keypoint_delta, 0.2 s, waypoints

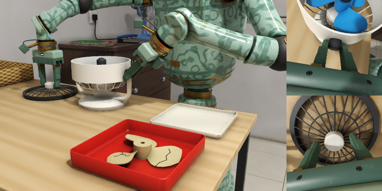R -343 238 1032, 1 100 1, -86 0 51, 62. L -37 170 855, -63 71 33, 46 0 89, 25. Base. Camera 1031, 0 27 96, 100 0 0

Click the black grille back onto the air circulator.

R501502501468499515527499481 L499500500496501490506502507 B500500500
